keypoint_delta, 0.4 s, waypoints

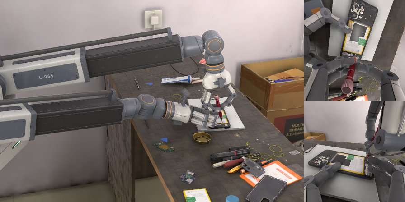R 210 846 1525, 94 26 21, 26 -15 -96, 60, tips 0 -39 137, 12 38 139, -12 38 139. L 234 803 1497, 17 99 1, 95 -16 28, 0, tips 0 9 128, 12 -7 130, -12 -8 130. Camera 875, 0 46 89, 100 -1 0

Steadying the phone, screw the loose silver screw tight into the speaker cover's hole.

R500501500499501504501499496t500499500i500500500m500500500 L500501500505499502496500499t500503501i500496501m500497501
